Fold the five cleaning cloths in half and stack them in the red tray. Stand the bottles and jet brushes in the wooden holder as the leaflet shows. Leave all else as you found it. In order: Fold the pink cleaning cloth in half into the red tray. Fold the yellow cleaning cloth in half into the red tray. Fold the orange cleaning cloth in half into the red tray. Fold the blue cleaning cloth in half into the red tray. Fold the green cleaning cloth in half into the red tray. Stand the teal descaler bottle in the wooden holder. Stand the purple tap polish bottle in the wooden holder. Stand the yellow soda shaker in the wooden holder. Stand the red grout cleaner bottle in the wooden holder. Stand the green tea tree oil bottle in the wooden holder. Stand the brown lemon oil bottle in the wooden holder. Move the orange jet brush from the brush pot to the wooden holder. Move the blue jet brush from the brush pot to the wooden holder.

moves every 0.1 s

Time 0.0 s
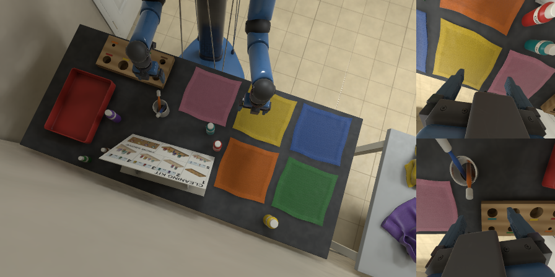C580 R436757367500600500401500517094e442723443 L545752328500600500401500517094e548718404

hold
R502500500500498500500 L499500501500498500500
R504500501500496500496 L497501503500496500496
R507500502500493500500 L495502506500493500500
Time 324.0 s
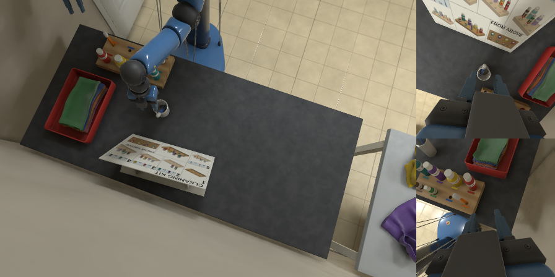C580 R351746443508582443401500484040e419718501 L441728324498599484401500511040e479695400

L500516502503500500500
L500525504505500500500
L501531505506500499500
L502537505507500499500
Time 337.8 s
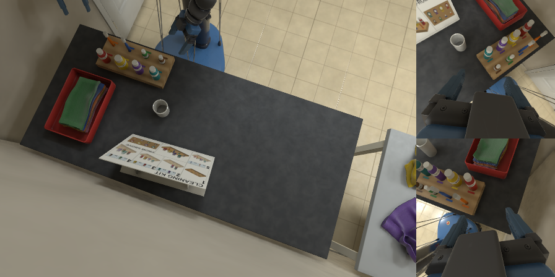C580 R351746443509582443401500484089e420718501 L466732395447581475457500590090e517713481

hold
hold
hold
hold
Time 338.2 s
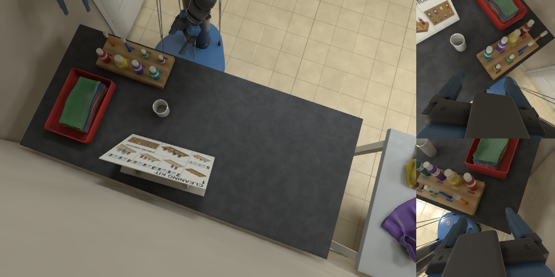C580 R351746443509582443401500484089e420718501 L466732395447581475457500590090e517713481

done
